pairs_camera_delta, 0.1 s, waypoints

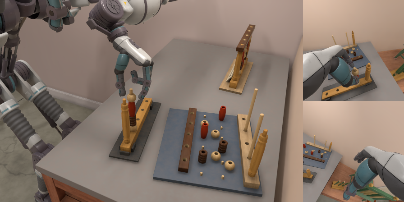R -194 -145 412, 0 82 57, 89 26 -38, 119, tips 21 -14 152, 30 130 154, 6 130 155. L -59 -28 811, -13 97 22, -97 -17 19, 23, tips 21 -28 153, 22 -88 155, 9 -53 89. Base. Camera 627, 0 -82 -57

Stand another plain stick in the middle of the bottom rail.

R: position x=+0 y=-1 z=+1 rotation rx=+0.1 ry=+0.1 rz=-0.1 thumb thumb_x=+0 thumb_y=+0 thumb_z=+0 | L: position x=+40 y=-53 z=-12 grip=+1 thumb thumb_x=+0 thumb_y=+0 thumb_z=+0 index index_x=+0 index_y=+0 index_z=+0 middle middle_x=+0 middle_y=+0 middle_z=+3 | base forward=+0 left=+0 turn_left=+0.0
